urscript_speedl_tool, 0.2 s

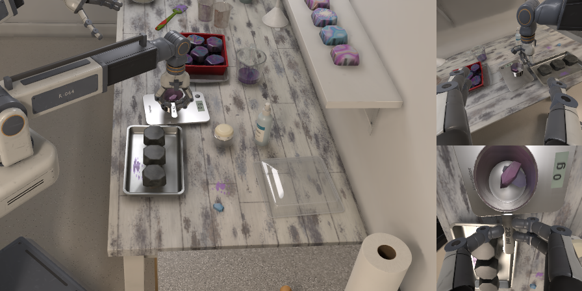R -51 1223 1530, 0 100 0, 99 0 16, 11, tips 0 -16 130, 12 12 131, -12 12 131. L -275 991 1662, 85 50 -15, -28 20 -94, 126, tips 0 75 145, 12 -74 147, -12 -74 147. Camera 1308, 5 67 74, 100 -8 0

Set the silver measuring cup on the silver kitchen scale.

speedl(in_tool([-0.001, -0.001, 0.029, 0.01, 0.03, 0.00]), a=5) # right
rq_move(255) # right
set_thumb([0.000, 0.000, 0.000]) # right
set_index([0.000, 0.000, 0.000]) # right
set_middle([0.000, 0.000, 0.000]) # right
speedl(in_tool([0.000, 0.000, 0.000, 0.00, 0.00, 0.00]), a=5) # left
rq_move(0) # left
set_thumb([0.000, 0.000, 0.000]) # left
set_index([0.000, 0.000, 0.000]) # left
set_middle([0.000, 0.000, 0.000]) # left
